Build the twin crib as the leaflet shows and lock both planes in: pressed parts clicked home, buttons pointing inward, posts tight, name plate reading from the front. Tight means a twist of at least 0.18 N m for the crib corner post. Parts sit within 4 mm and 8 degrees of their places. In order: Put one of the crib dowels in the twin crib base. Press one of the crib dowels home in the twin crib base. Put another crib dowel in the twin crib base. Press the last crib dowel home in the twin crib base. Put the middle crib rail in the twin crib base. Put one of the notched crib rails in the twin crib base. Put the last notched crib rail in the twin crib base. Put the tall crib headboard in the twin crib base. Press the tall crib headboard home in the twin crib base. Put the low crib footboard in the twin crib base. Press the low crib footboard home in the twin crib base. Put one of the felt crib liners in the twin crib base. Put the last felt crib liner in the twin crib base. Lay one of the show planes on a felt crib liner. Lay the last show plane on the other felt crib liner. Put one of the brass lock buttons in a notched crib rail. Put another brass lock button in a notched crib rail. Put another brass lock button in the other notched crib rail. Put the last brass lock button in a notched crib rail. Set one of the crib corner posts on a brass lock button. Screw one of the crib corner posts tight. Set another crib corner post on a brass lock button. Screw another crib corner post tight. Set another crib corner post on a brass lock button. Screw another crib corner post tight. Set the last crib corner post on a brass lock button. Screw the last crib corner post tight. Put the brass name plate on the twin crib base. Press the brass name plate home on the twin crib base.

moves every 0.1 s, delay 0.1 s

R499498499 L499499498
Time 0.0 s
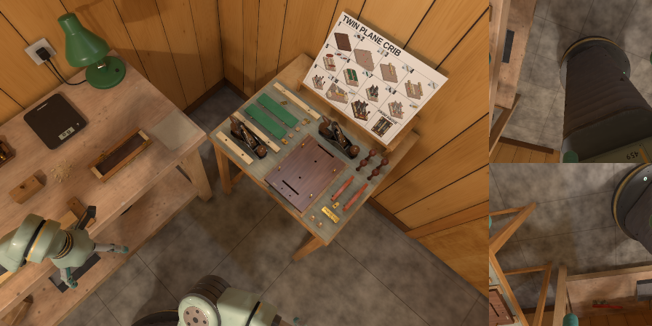C567 R542714215500600500401500489142t500418647i571541647m429541647e478667241 L398707273500600500599500510142t500582647i571459647m429459647e342666234

R499497499 L499497498
R499493499e500496502 L499493499e502495501
R499486498e500489502 L499487499e502489501
R499479498e500482502 L499480499e501482502
R499474498e500478501 L499474498e502478501
R499469499e499474499 L499469498e504474499
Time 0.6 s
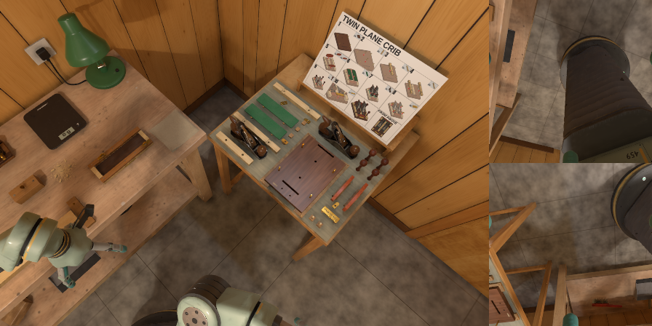C567 R542710215500600500401500489142t500418647i571541647m429541647e478663241 L398703273500600500599500510142t500582647i571459647m429459647e342662234

R499469499e499474499 L499469498e505474499
R499471499e499476500 L499472498e504475500
R499474499e500478502 L499474499e502477501
R499474499e500478502 L499475499e502477501
R499476499e500479502 L498476499e501478502
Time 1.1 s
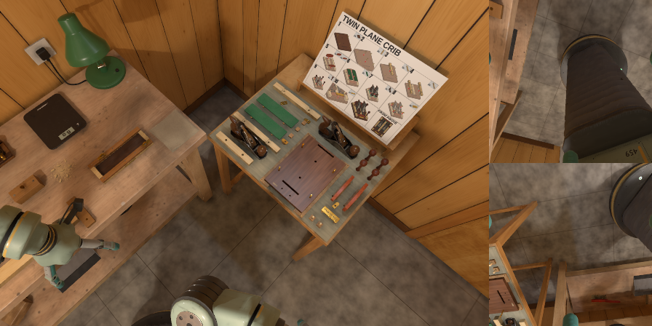C567 R542697215500600500401500489142t500418647i571541647m429541647e478651240 L398690273500600500599500510142t500582647i571459647m429459647e343650233

R499475498e500478502 L498476498e501478501
R499475498e500478502 L498475498e502477501
R499474498e500477502 L499475498e502477501
R499475499e500478502 L499475498e502477502
R499474499e500477502 L499475498e503477502
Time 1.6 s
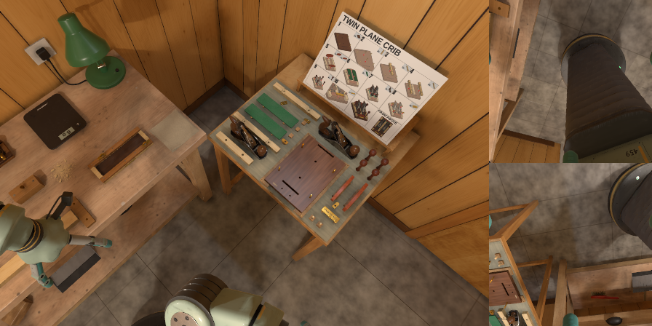C567 R542687215500600500401500489142t500418647i571541647m429541647e478640240 L398680273500600500599500510142t500582647i571459647m429459647e343639233

R499474499e500478502 L499474499e502477501
R498474499e500477502 L499474499e503477501
R498474498e500478502 L499475498e502477501
R499476498e500479503 L499477498e501478502
R499480498e501481505 L499481498e499480504
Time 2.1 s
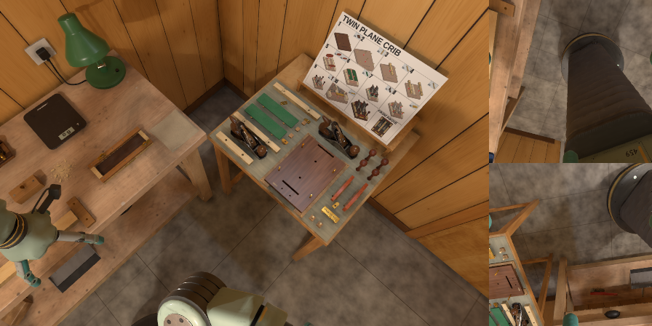C567 R541675215500600500401500489142t500418647i571541647m429541647e478629241 L398667273500600500599500510142t500582647i571459647m429459647e343627233

R499486499e501487505 L499487498e499486504
hold
hold
R499499498
hold
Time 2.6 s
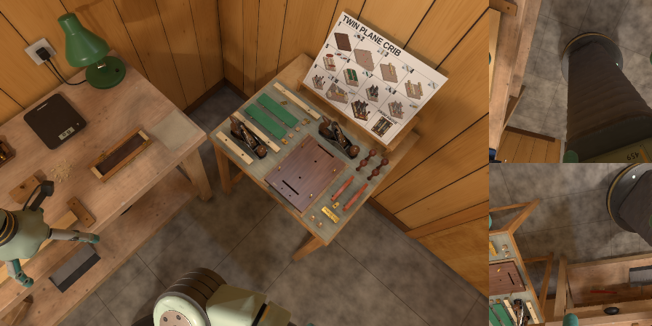C567 R541669215500600500401500489142t500418647i571541647m429541647e478623242 L398663273500600500599500510142t500582647i571459647m429459647e342621234

hold
L498498498
hold
B503499498
B507498494
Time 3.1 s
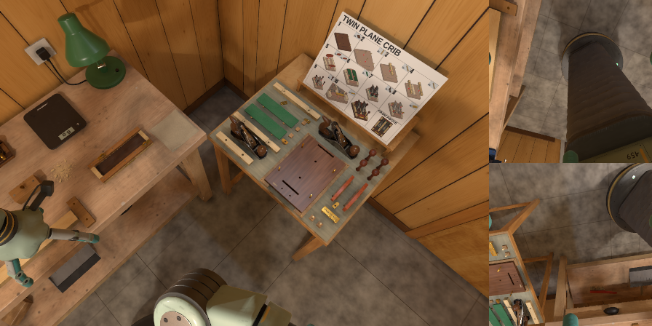C567 R542669215500600500401500489142t500418647i571541647m429541647e478623241 L398662273500600500599500510142t500582647i571459647m429459647e342621234

B513497489
B517496485
B522495482
B526494478
B531493474
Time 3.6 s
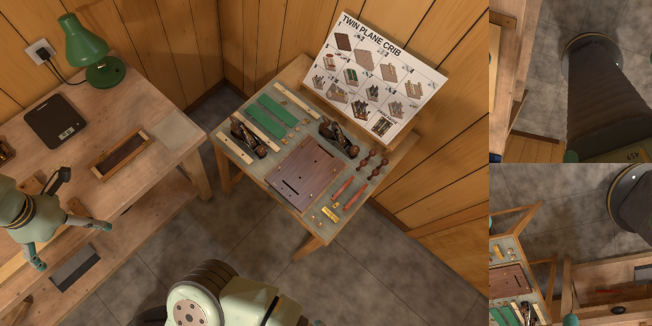C567 R545669217500600500400500494142t500418647i571541647m429541647e483623246 L405662281500600500600500506142t500582647i571459647m429459647e346622244

B535491471
L499498498 B538490468
B542489464
B545488461
B548487459
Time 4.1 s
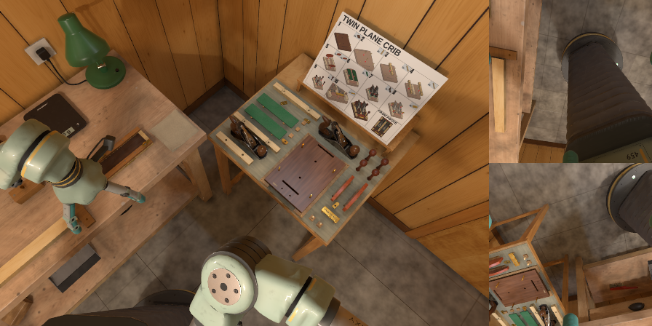C567 R554669219500600500400500506142t500418647i571541647m429541647e495623255 L422662299500600500600500494142t500582647i571459647m429459647e359621267

B551486457
B553486455
B555485454
B556485452
B558484451
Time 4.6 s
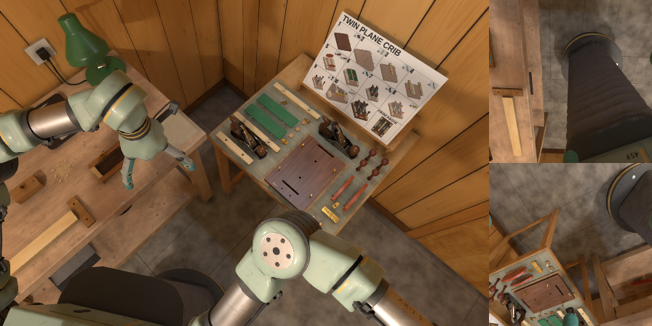C567 R567669221500600500402500522142t500418647i571541647m429541647e514623265 L450662321500600500598500478142t500582647i571459647m429459647e382621299

B558484450
B559484450
B559484450
B559484450
B557484451
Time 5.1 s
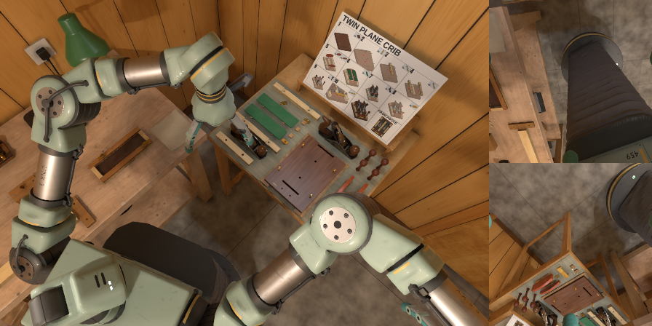C567 R583669221500600500408500539142t500418647i571541647m429541647e538623274 L485662341500600500592500461142t500582647i571459647m429459647e414621331

B556485452
B555486454
B553486455
B550486457
B548487459
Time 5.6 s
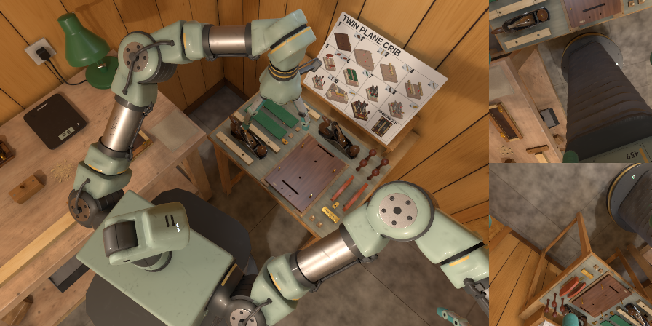C567 R596669218500600500416500554142t500418647i571541647m429541647e561623278 L520662353500600500584500446142t500582647i571459647m429459647e448621355

B545488462
B542489465
B538490468
B534492471
B530493474
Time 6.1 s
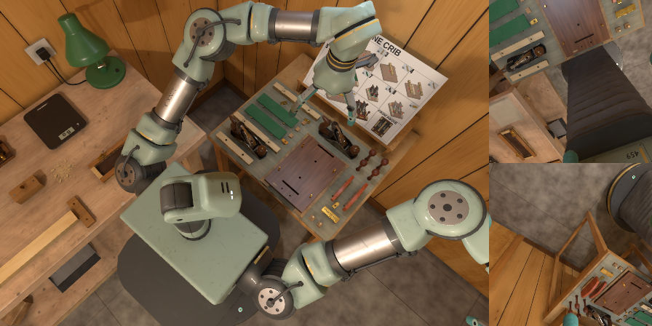C567 R607669215500600500423500564142t500418647i571541647m429541647e580623278 L549662358500600500576500436142t500582647i571459647m429459647e479621370

B526494478
B521495482
B517496486
B512497490
B507498494
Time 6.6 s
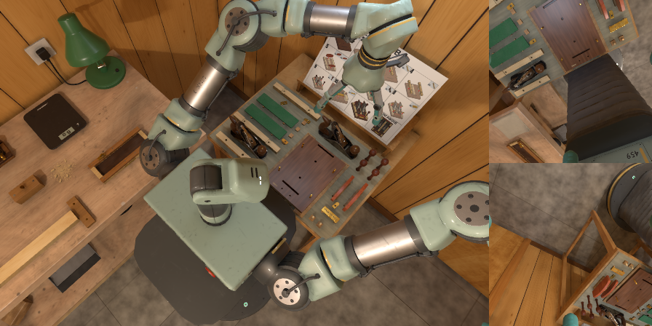C567 R612669212500600500428500569142t500418647i571541647m429541647e590623277 L564662359500600500572500430142t500582647i571459647m429459647e496621377

hold
hold
hold
hold
hold
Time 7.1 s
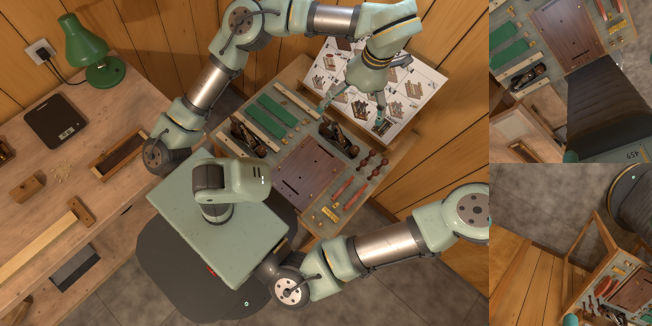C567 R611669211500600500428500570142t500418647i571541647m429541647e592623277 L564662358500600500571500430142t500582647i571459647m429459647e499621378

hold
hold
hold
hold
hold
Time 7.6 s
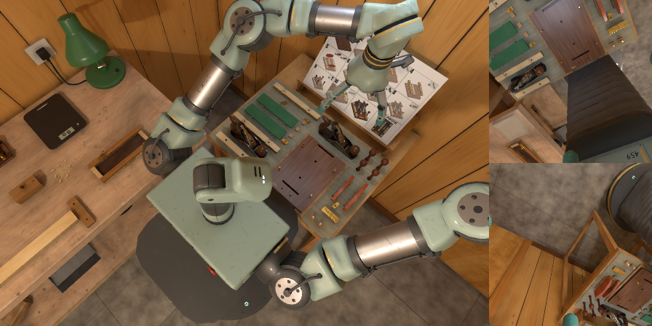C567 R612669212500600500428500570142t500418647i571541647m429541647e592623277 L565662359500600500571500430142t500582647i571459647m429459647e499621377

hold
hold
hold
R498499499499501500500
R496498497498503501500
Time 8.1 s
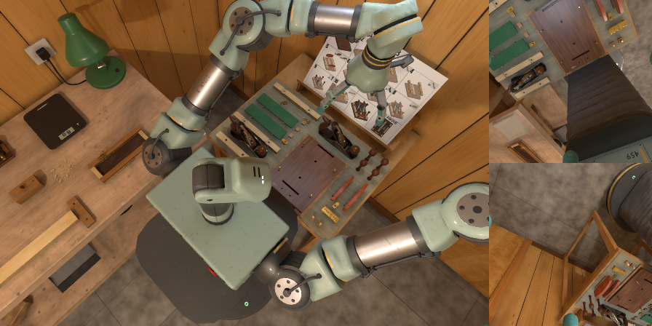C567 R612669212500600500428500570142t500418647i571541647m429541647e592623277 L565662359500600500571500430142t500582647i571459647m429459647e499621377

R493498496497505502500
R492498494496507503500
R490498493495509503500
R489497492493511503500
R487495492491513504500e513520506
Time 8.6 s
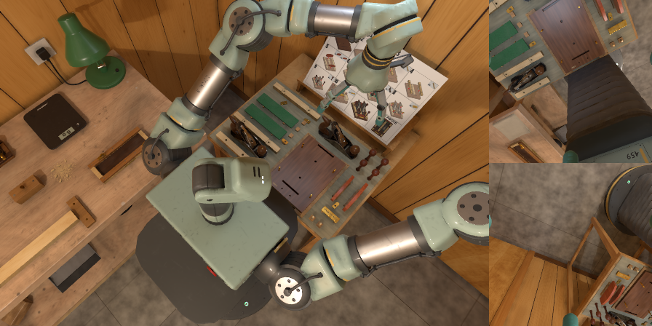C567 R609669209496600494436502577142t500418647i571541647m429541647e594625278 L565662359500600500571500430142t500582647i571459647m429459647e499621377

R486494491489515505500e515524506
R484492491488516505500e515526506
R483491491487518504500e515528506
R481489492485520504500
R481486493482521504500
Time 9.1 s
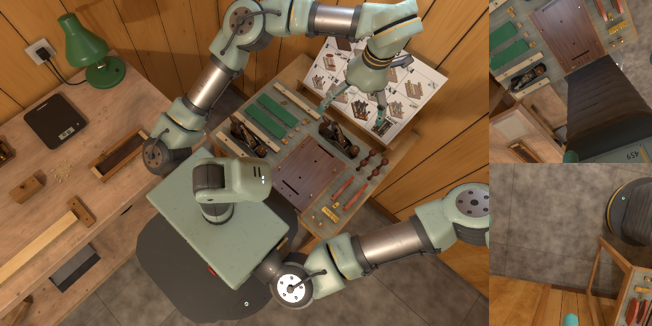C567 R603666205485597479457513589142t500418647i571541647m429541647e600635280 L565662359500600500571500430142t500582647i571459647m429459647e499621377

R481483495480522504500
R480481498478523503500e516540504
R480479502476524502500e516543501
R481478506474524500500e515547501
R483476510472524499500e513547499
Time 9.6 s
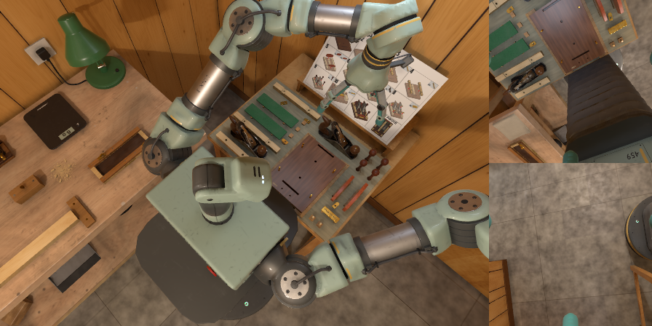C567 R595659203471586458486539591142t500418647i571541647m429541647e607651282 L565662359500600500571500430142t500582647i571459647m429459647e499621377

R484475516470524498500e511549499
R485474521467523497500e509551498
R487475527465522496500e507552496
R490477532462520494500e505556492
R493481538460518493500e503557489
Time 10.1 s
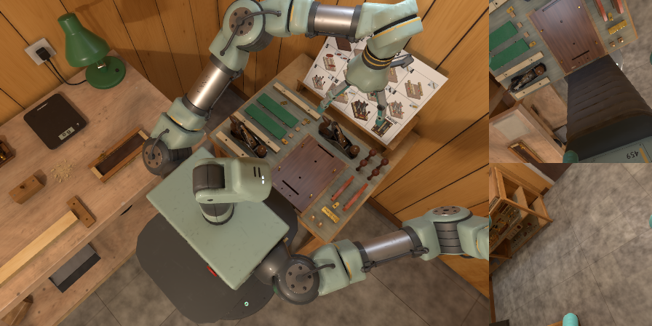C567 R588647211452557433520581555142t500418647i571541647m429541647e612673280 L565662359500600500571500430142t500582647i571459647m429459647e499621377

R495485543458515491500e500557487
R497490548457513490500e497557484
R498496552456510489500e495555480
R500503555454506489500
R501511556453502489500
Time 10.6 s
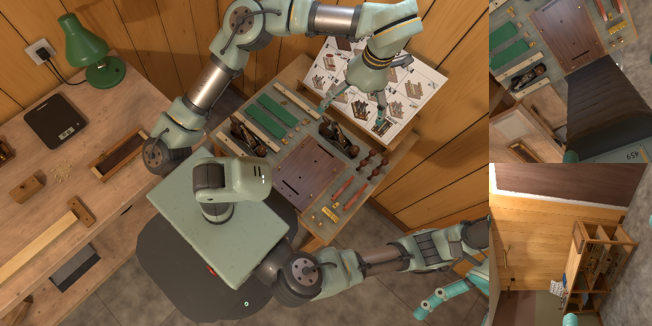C567 R586641232441513420539591486142t500418647i571541647m429541647e612699273 L565662359500600500571500430142t500582647i571459647m429459647e499621377

R502519557453498488500
R501527556453494489500
R499535554453490489500
R495543551452486490500
R489552549451481489500
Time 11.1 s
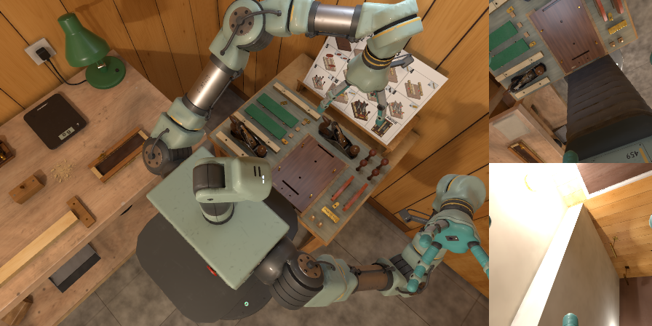C567 R588649256445467424555555436142t500418647i571541647m429541647e605723259 L565662359500600500571500430142t500582647i571459647m429459647e499621377

R477558547450477486500
R461560544452473479500
R440556538457471468500
R424549531464472457500e497503496
R417544523472475448500e506494509
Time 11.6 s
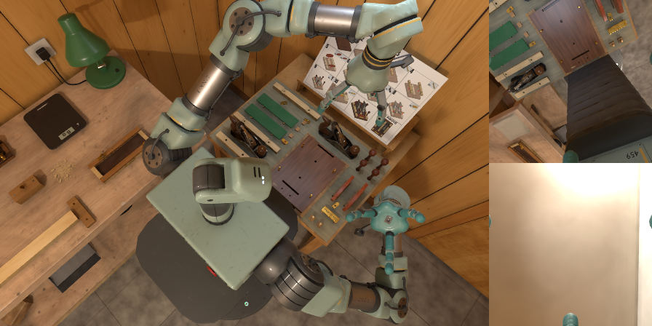C567 R572677279451429449585475453142t500418647i571541647m429541647e596736242 L565662358500600500571500430142t500582647i571459647m429459647e499621377

R421543517479480443500
R430545512485485441500
R442549510489490441500
R454552509492494442500e519472524
R466555510494497444500e519470523
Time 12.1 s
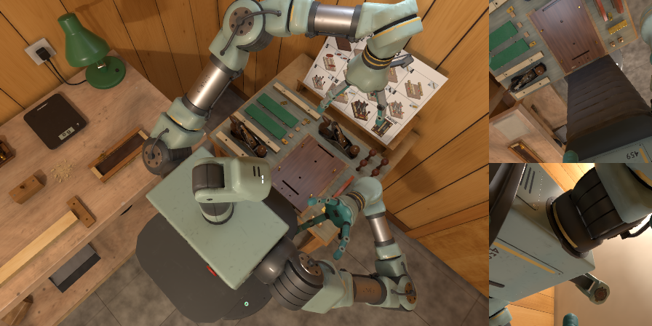C567 R539700286419472448537408492142t500418647i571541647m429541647e600731248 L565662359500600500571500430142t500582647i571459647m429459647e499621377

R478556511497500446500e518468522
R489555512499503449500e516469520
R499552514500505451500e514469519
R507549516502507454500e513469516
R514544518504509457500e511469515
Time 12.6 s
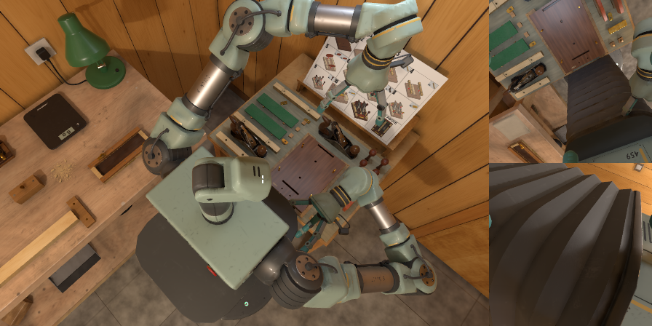C567 R533728291422537449458409498142t500418647i571541647m429541647e607718257 L565662359500600500571500430142t500582647i571459647m429459647e499621377

R519539519506510460500e510470512
R523534520507510463500e509472511
R526528521508510466500e507473511
R528522521509510470500e506474508
R528516521510510473500e504475508
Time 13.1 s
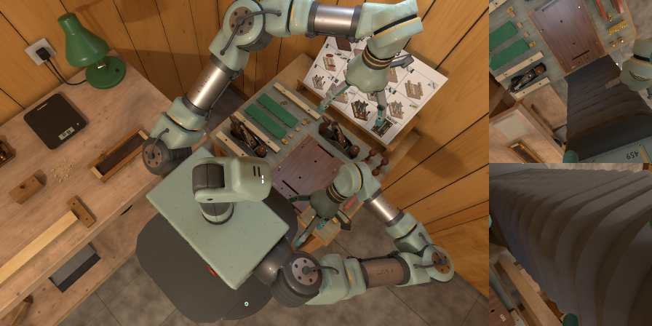C567 R544746301452580465414449502142t500418647i571541647m429541647e612705263 L565662359500600500571500430142t500582647i571459647m429459647e499621377

R527512521510509475500e505477506
R526508520510509478500e503479506
R524505519510508480500e503480505
R522502518510507483500e503481503
R519500516509506485500e502484504
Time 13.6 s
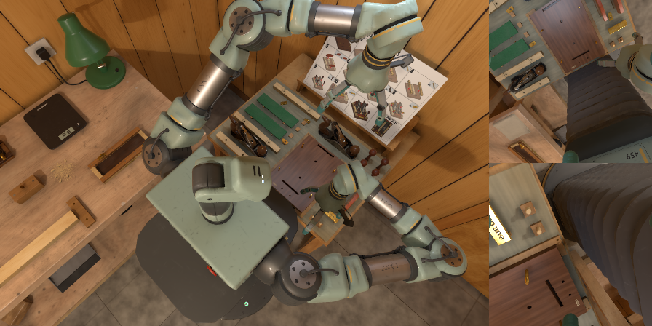C567 R558752311480597484402482510142t500418647i571541647m429541647e614695266 L565662359500600500571500430142t500582647i571459647m429459647e499621377

R516498514508505488500e501488503
R514497512508504490500e500489502
R511497510507503492500e501489500
R508497508505503493500e501493501
R505497506503502495500e501497501
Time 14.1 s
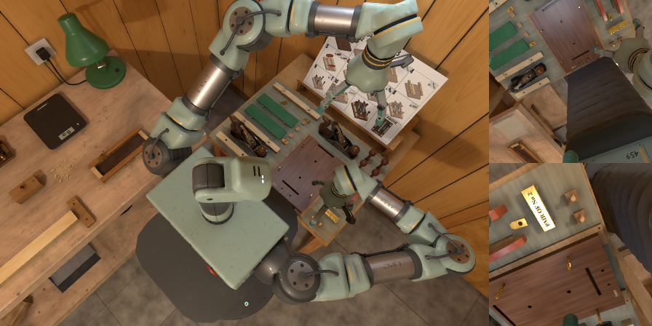C567 R566752317497600498401497516142t500418647i571541647m429541647e614688267 L565662359500600500571500430142t500582647i571459647m429459647e499621377

R502498503502501497500e500498501
R500499501
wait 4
R498498500
R497497500
hold
